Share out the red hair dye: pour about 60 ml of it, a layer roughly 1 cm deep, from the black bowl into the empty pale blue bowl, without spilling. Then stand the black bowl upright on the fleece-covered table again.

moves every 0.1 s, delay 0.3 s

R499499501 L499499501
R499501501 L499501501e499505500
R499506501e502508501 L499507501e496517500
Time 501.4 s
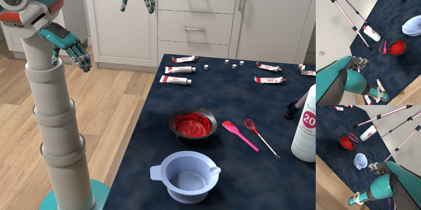C535 R454574398500600500598500481064t510492581i514569582m503570583r492570580l481569568e384546395 L486565457500600500402500519063t510508581i514431582m503430583r492430580l481431568e476531514

R499513501e502517502 L499513502e495528500
R499519501e502525504 L499519502e495534500
R500524501e502529506 L499524501e494537499
R500527501e502527506 L499527501e493537499
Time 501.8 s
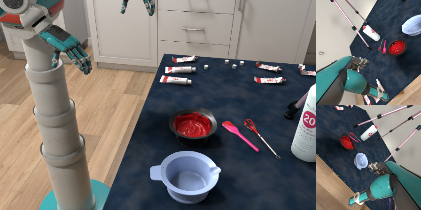C535 R454576398500600500598500481064t510492581i514569582m503570583r492570580l481569568e384548395 L486567457500600500402500519063t510508581i514431582m503430583r492430580l481431568e475535514

R499525500e502524503 L499524501e494533499
R498523501500500501500e502522501 L499522501e496530499
R499520501e502521499 L499519501e497528498
R499520501e502520498 L499519501e497527498
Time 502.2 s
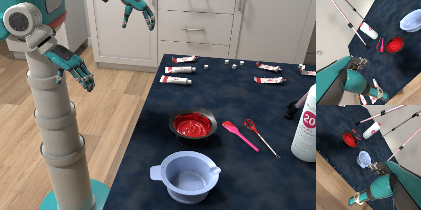C535 R454588398500600500598500481064t510492581i514569582m503570583r492570580l481569568e384561398 L486579457500600500402500519063t510508581i514431582m503430583r492430580l481431568e472554513

R499522501500500501500e502520499 L499521501e496529499
R499521501e502520499 L499520501e497527498
R499521501e502520499 L499519501e497527498
R499521501500500501500e502520499 L499520501e497528498
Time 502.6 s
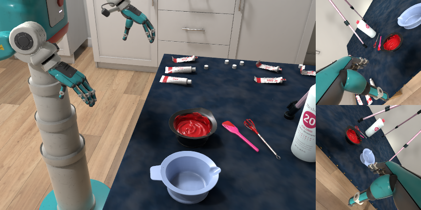C535 R454598398498600500598502481064t510492581i514569582m503570583r492570580l481569568e384570398 L486588457500600500402500519063t510508581i514431582m503430583r492430580l481431568e470566513

R499521501e503520499 L499520501e496528498
R499520501500500501500e502520498 L499518501e496528497
R499518501e502520498 L499516501e496529496
R499514501e503518497 L499512501e496527494
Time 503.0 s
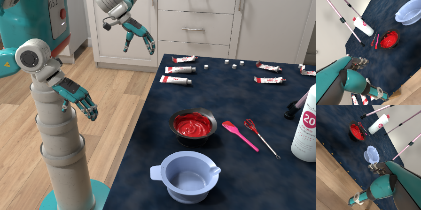C535 R454606398497600500598503481064t510492581i514569582m503570583r492570580l481569568e384577398 L486596457500600500402500519063t510508581i514431582m503430583r492430580l481431568e469575512

R499507501e502511497 L499506501e495519495
Le495509497
hold
hold
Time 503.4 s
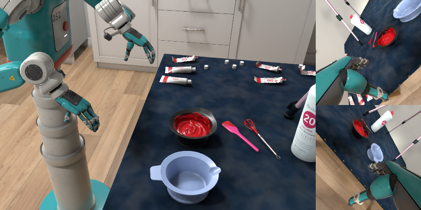C535 R454614398496600501598504481064t510492581i514569582m503570583r492570580l481569568e385586398 L486602457500600500402500519063t510508581i514431582m503430583r492430580l481431568e467589509

hold
R501500501t500501500i500499500m500499500r500499500l500499500
R510500504500498498500t500512501i500488501m500488500r500488500l500491504
R520500508501497495500t500513503i500493502m500495501r500493500l500495503
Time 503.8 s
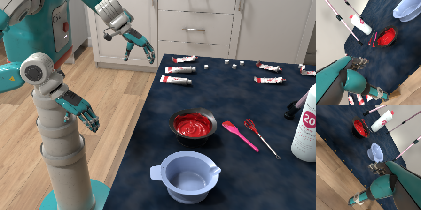C535 R454614398496600500598504481064t510492581i514569582m503570583r492570580l481569568e385585398 L486602457500600500402500519063t510508581i514431582m503430583r492430580l481431568e466589509

R532501511501495492500t500504500i500497500m500497500r500497500l500499501
R540502513500494490500t500501499i500498499m500496499r500496500l501497501 L500500502
R543503515500493489500t500498499i500500499m500496500r500496500
R544503515500492488500t500501499i500498499m500495499l500497501
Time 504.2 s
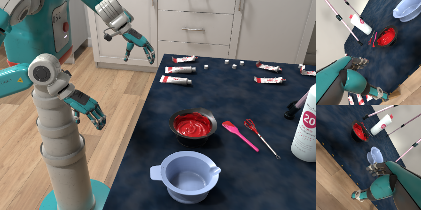C535 R460614400501600501599499484050t510502583i514562584m503563583r492562580l481563570e388587397 L486602457500600500402500519063t510508581i514431582m503430583r492430580l481431568e466589509

R543504515500491486500t500510500i500495500m500497500l500498501
R541505514501491485500t502528496i500485500m500493499
R538506513501491485500t500508500i500495500m500497500
R534507512501491485500t500493500i500503500m500501500
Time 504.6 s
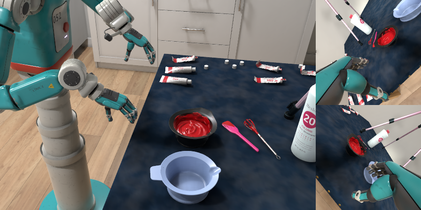C535 R482616407520598503598480497045t510504582i514559583m503558582r492559580l482560571e406595397 L486602458500600500402500519063t510508581i514431582m503430583r492430580l481431568e466589509

R529508510501490485500
R524509509500490485500
R519510507500491485500
R514510506501491485500
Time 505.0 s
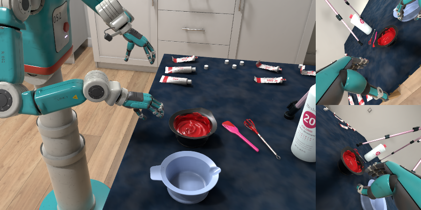C535 R498619412540591510591459510039t510508582i514556583m503557582r492559580l482559572e415597400 L486602458500600500402500519063t510508581i514431582m503430583r492430580l481431568e466589509

R508509504501493488500t500499500
R503507500500496492500
R500503499500498496500
hold
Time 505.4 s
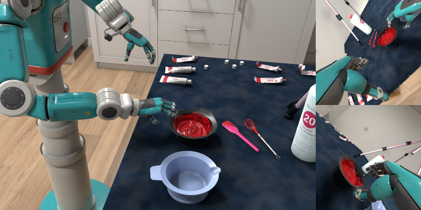C535 R505623415556581517579442521043t510504582i514558583m503557582r492559580l482559572e421594395 L486602458500600500402500519063t510508581i514431582m503430583r492430580l481431568e466589509

hold
R499499502
R500501502
R502508503
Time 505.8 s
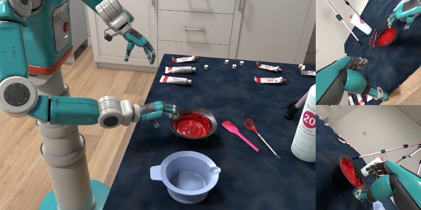C535 R506624415559579518576439522044t510504582i514558583m503557582r492559580l482559572e423591393 L486602458500600500402500519063t510508581i514431582m503430583r492430580l481431568e466589509

R505517503
R507525504
R508527504
R507522503
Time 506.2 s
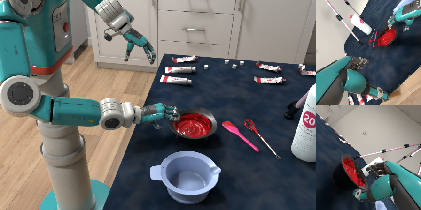C535 R507628415558579518576439522044t510504582i514558583m503557582r492559580l482559572e426591393 L486602458500600500402500519063t510508581i514431582m503430583r492430580l481431568e466589509

R504516502
R501508502
hold
R499500501500500500500
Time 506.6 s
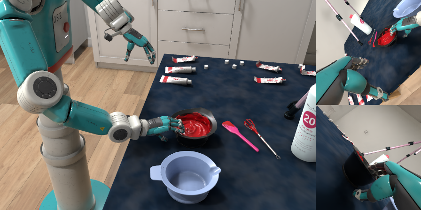C535 R511638416559579518576439522044t510504582i514558583m503557582r492559580l482559572e435591397 L486602458500600500402500519063t510508581i514431582m503430583r492430580l481431568e466589509

hold
Rl499498501
Rt500504500i500496500m500495500r500496500l499502499
Rt500514500i500486500m500490500l499503499
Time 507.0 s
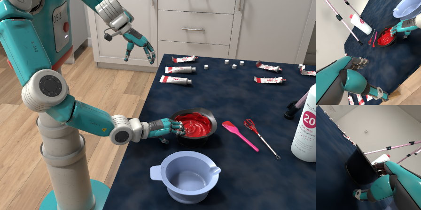C535 R511639416559579518576439522044t510504582i514558583m503557582r492559580l482561571e436591398 L486602458500600500402500519063t510508581i514431582m503430583r492430580l481431568e466589509

Rt501525498i501491501r500497500l500504498
Rt503533492i501492501l500504498
Rt503527491i500491500
Ri499490499l500501500
Rt502511494i499489499l499499501
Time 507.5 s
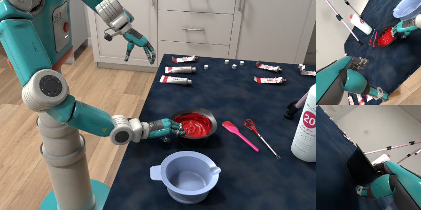C535 R511639416559579518576439522023t510516582i514548583m503549582r492555580l482563570e436591398 L486602458500600500402500519063t510508581i514431582m503430583r492430580l481431568e466589509

Rt504516489i499489499
Rt505521483i499488498
Rt506523480i499486496l500498501
Rl500498501
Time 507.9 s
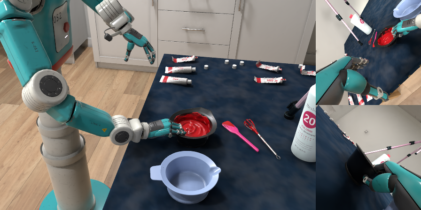C535 R511639416558579518576439522001t512535578i514544585m503548582r492555580l482564570e436591398 L486602458500600500402500519063t510508581i514431582m503430583r492430580l481431568e466589509

Rt505521481i499486496l500497501
hold
hold
hold
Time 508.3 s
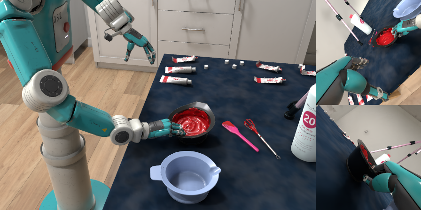C535 R511640416558579518576439522000t513537577i514544585m503548583r492555580l482562571e436591398 L486602458500600500402500519063t510508581i514431582m503430583r492430580l481431568e466589509

R498497502
R497496502
hold
hold
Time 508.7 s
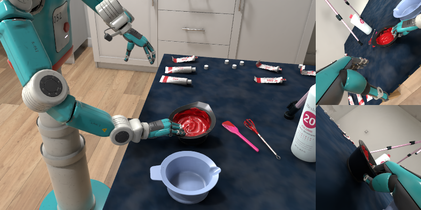C535 R511639416558579518576439522000t513537577i514544585m503548583r492555580l482561571e436591398 L486602458500600500402500519063t510508581i514431582m503430583r492430580l481431568e466590509

hold
R499492502
R499485502
R498478501
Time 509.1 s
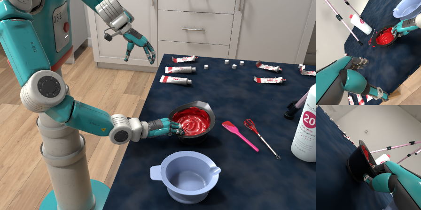C535 R510639416558579518576439522000t513537577i514544585m503548583r492555580l482561571e435591398 L486602458500600500402500519063t510508581i514431582m503430583r492430580l481431568e466590509

R498472501
R499470501
R499470502
R499474502
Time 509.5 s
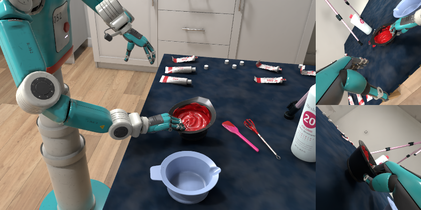C535 R510632416558579518576439522000t513537577i514544585m503548583r492555580l482561571e430591395 L486602458500600500402500519063t510508581i514431582m503430583r492430580l481431568e466590509

R499480501
R499489501
hold
hold
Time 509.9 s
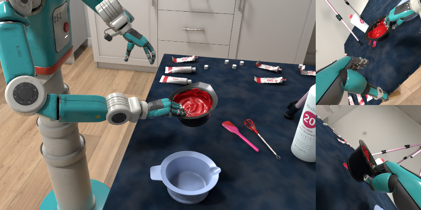C535 R510621416558579518576439522000t513537577i514544585m503548583r492555580l482561571e426592395 L486602458500600500402500519063t510508581i514431582m503430583r492430580l481431568e466589509

R498498502
hold
R498498497500501500500e499503503
R496497488498504501500e496505504
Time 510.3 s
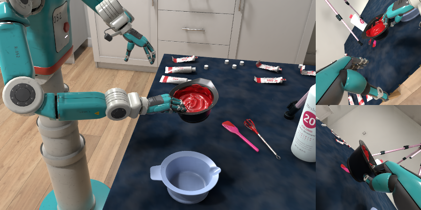C535 R510620416558579518576439522000t513537577i514544585m503548583r492555580l482561571e425593395 L486602458500600500402500519063t510508581i514431582m503430583r492430580l481431568e466589509

R493496479496508502500e492505504
R491496471494511503500e490505504
R491495466492512503500e491505505
R491494464491513503500e493504505
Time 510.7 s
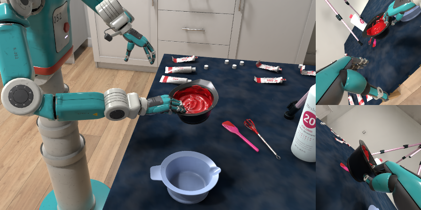C535 R510619412558580514578441520000t513537577i514544585m503548583r492555580l482561571e423594396 L486602458500600500402500519063t510508581i514431582m503430583r492430580l481431568e466590509

R491495465490513504500
R491495467488512504500
R492494469487511504500
R492494470487511504500
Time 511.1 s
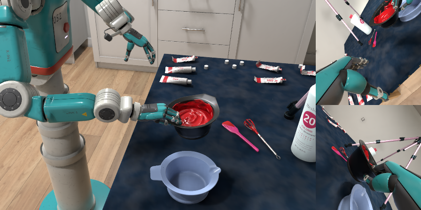C535 R506618397554584493584447512000t513537577i514544585m503548583r492555580l482561571e419596398 L486602458500600500402500519063t510508581i514431582m503430583r492430580l481431568e466590509

R493494470487510503500
R493495470486510502500
R494495471486510501500
R494495473486509500500
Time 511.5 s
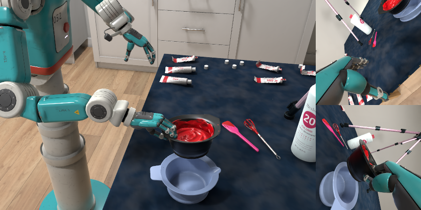C535 R503616382546583469588454507000t513537577i514544585m503548583r492555580l482561571e418596398 L486602458500600500402500519063t510508581i514431582m503430583r492430580l481431568e466590509

R495495477485508501500
R495496480484507502500
R496496486485505502500
R498497492488503501500
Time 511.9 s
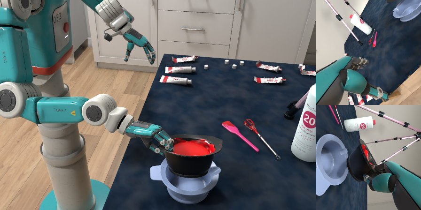C535 R501614368539575447590457504000t513537577i514544585m503548583r492555580l483561571e420597400 L486602458500600500402500519063t510508581i514431582m503430583r492430580l481431568e466590509

R499498497493501500500
R499498500497500500500
hold
hold
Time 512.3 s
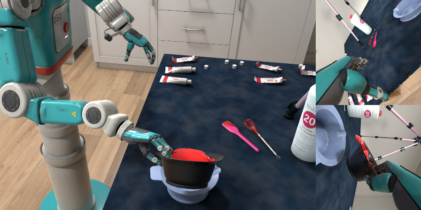C535 R500613362533564431591460506000t513537577i514544585m503549583r492555580l483561571e421598402 L486602458500600500402500519063t510508581i514431582m503430583r492430580l481431568e466590509

hold
hold
hold
R499500501
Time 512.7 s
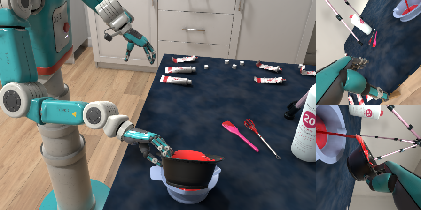C535 R500613362533563430591460507000t513537577i514544585m503549583r492555580l483561571e421598402 L486602458500600500402500519063t510508581i514431582m503430583r492430580l481431568e466590509

hold
hold
hold
hold
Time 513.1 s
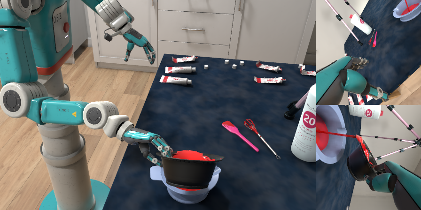C535 R500613362533563430591460507000t513537577i514544585m503549583r492555580l483561571e421598402 L486602458500600500402500519063t510508581i514431582m503430583r492430580l481431568e466590509

hold
hold
hold
hold
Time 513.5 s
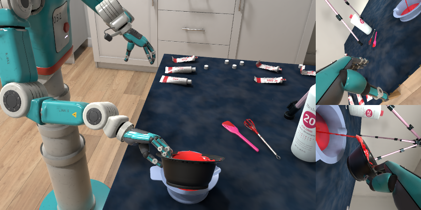C535 R500613362533563430591460507000t513537577i514544585m503549583r492555580l483561571e421598402 L486602458500600500402500519063t510508581i514431582m503430583r492430580l481431568e466590509

hold
hold
hold
hold
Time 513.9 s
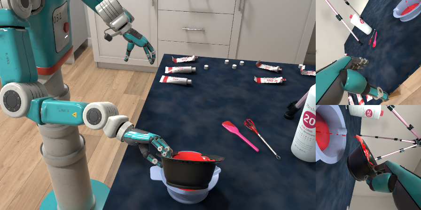C535 R500613362533563430591460507000t513537577i514544585m503549583r492555580l483561571e421598402 L486602458500600500402500519063t510508581i514431582m503430583r492430580l481431568e466590509

hold
hold
hold
hold
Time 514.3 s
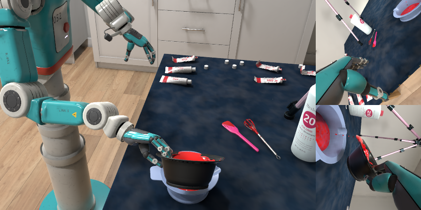C535 R500613362533563430591460507000t513537577i514544585m503549583r492555580l483561571e421598402 L486602458500600500402500519063t510508581i514431582m503430583r492430580l481431568e466590509

hold
hold
R499497502498500499500
R499496502496500500500
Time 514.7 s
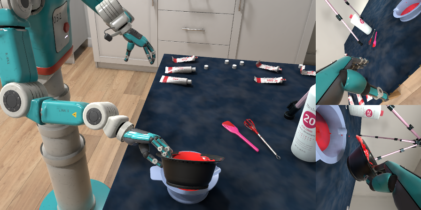C535 R500613362533563430591460507000t513537577i514544585m503549583r492555580l483561571e421598402 L486602458500600500402500519063t510508581i514431582m503430583r492430580l481431568e466590509

R499496502496500500500
R499497502497500500500
hold
hold
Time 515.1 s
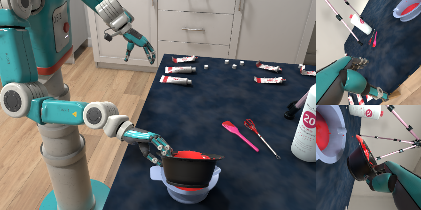C535 R500613362533561428591460508000t513537577i514544585m503549583r492555580l483561571e421599403 L486602458500600500402500519063t510508581i514431582m503430583r492430580l481431568e466590509

hold
hold
hold
hold
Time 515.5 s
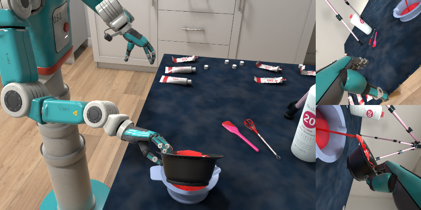C535 R500612362533559426591461509000t513537577i514544585m503549583r492555580l483561571e421599403 L486602458500600500402500519063t510508581i514431582m503430583r492430580l481431568e466590509

hold
hold
hold
hold
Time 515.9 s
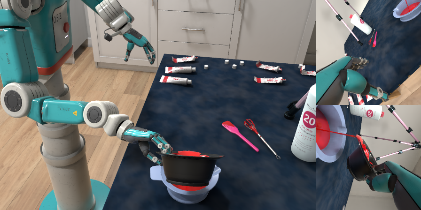C535 R500612362533559427592461509000t513537577i514544585m503549583r492555580l483561571e421599403 L486602458500600500402500519063t510508581i514431582m503430583r492430580l481431568e466590509

hold
hold
hold
hold
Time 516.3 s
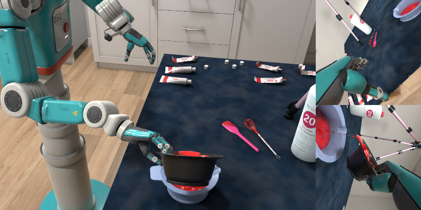C535 R500612362533559427592461509000t513537577i514544585m503549583r492555580l483561571e421599403 L486602458500600500402500519063t510508581i514431582m503430583r492430580l481431568e466590509

hold
hold
hold
hold
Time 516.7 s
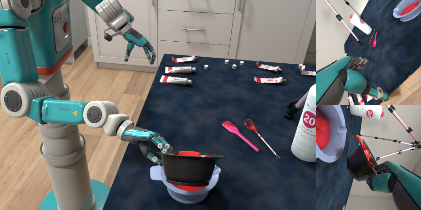C535 R500612362533559427592461509000t513538577i514544585m503549583r492555580l483561571e421599403 L486602458500600500402500519063t510508581i514431582m503430583r492430580l481431568e466590509

hold
hold
hold
hold
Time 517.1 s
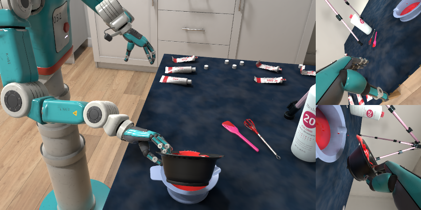C535 R500612362533559427592461509000t513538577i514544585m503549583r492555580l483561571e421599403 L486602458500600500402500519063t510508581i514431582m503430583r492430580l481431568e466590509

hold
hold
hold
hold
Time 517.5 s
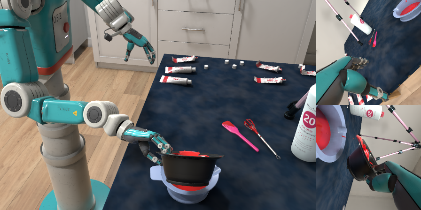C535 R500612362533559427592461509000t513538577i514544585m503549583r492555580l483561571e421599403 L486602458500600500402500519063t510508581i514431582m503430583r492430580l481431568e466590509

hold
hold
hold
hold
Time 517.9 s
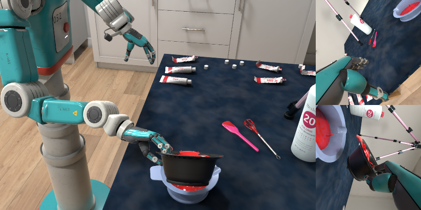C535 R500612362533559427592461509000t513538577i514544585m503549583r492555580l483561571e421599403 L486602458500600500402500519063t510508581i514431582m503430583r492430580l481431568e466590509

hold
hold
hold
hold
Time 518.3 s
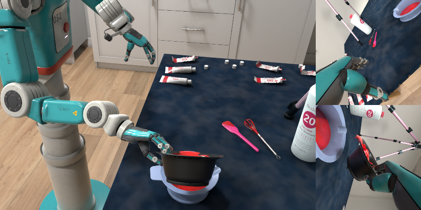C535 R500612362533559427592461509000t513538577i514544585m503549583r492555580l483561571e421599403 L486602458500600500402500519063t510508581i514431582m503430583r492430580l481431568e466590509

hold
hold
hold
hold
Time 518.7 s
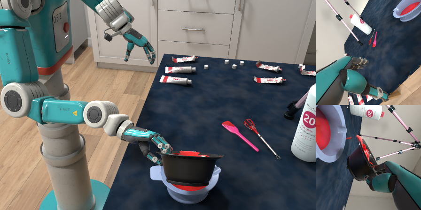C535 R500612362533559427592461509000t513538577i514544585m503549583r492555580l483561571e421599403 L486602458500600500402500519063t510508581i514431582m503430583r492430580l481431568e466590509

hold
hold
hold
hold
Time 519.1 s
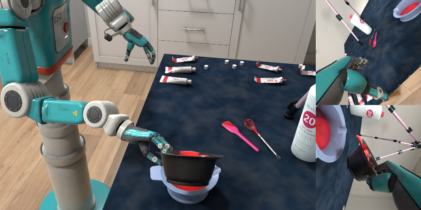C535 R500612362533559427592461509000t513538577i514544585m503549583r492555580l483561571e421599403 L486602458500600500402500519063t510508581i514431582m503430583r492430580l481431568e466590509

hold
hold
hold
hold
